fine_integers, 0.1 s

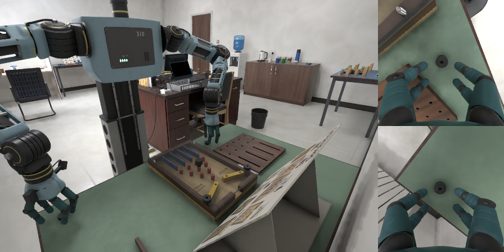R 319 -403 817, 0 0 -100, 69 73 0, 49, tips 18 -32 131, 19 32 131, -19 32 131, -19 -32 131. L 317 256 817, 0 1 -100, -84 55 0, 49, tips 19 32 131, 19 -33 131, -19 -32 131, -19 32 131. Base. Camera 859 -374 1256, -68 61 -41, 67 74 -2
31861,-40331,81692,11598,29191,-6,4859,1818,-3247,13069,1857,3232,13103,-1857,3229,13132,-1857,-3192,13075,31689,25621,81669,-14949,27549,56,4851,1885,3216,13073,1857,-3254,13103,-1857,-3206,13107,-1857,3222,13087,0,0,0

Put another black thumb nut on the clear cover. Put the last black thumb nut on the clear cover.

31803,-40542,80437,11595,29195,-8,2557,1818,-2047,13069,1857,2092,13101,-1857,2029,13132,-1857,-2052,13072,31538,25813,80441,-14993,27633,76,2552,1885,2016,13073,1857,-2124,13098,-1857,-2065,13104,-1857,2083,13085,-11,5,0
